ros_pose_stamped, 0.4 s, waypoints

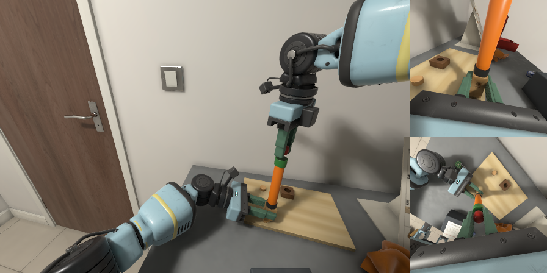R 580 -188 252, 1 0 -100, 65 -76 1, 21. L 575 -189 51, -19 -96 -19, -98 19 0, 28. Base. Camera 224 0 465, 90 0 -45, 0 -100 0
right_pose: {position: {x: 0.5798, y: -0.1877, z: 0.2516}, orientation: {x: 0.938, y: 0.347, z: 0.005, w: 0.002}}
right_gripper: {position: 0.0207}
left_pose: {position: {x: 0.5748, y: -0.1886, z: 0.0514}, orientation: {x: 0.490, y: -0.597, z: 0.404, w: 0.490}}
left_gripper: {position: 0.0281}
base: {forward: 0.0000, left: 0.0000, turn_left: 0.000}

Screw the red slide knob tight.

right_pose: {position: {x: 0.5798, y: -0.1877, z: 0.2506}, orientation: {x: 0.938, y: 0.347, z: 0.005, w: 0.002}}
right_gripper: {position: 0.0322}
left_pose: {position: {x: 0.5750, y: -0.1887, z: 0.0505}, orientation: {x: 0.489, y: -0.597, z: 0.405, w: 0.490}}
left_gripper: {position: 0.0000}
base: {forward: -0.0001, left: -0.0002, turn_left: 0.000}
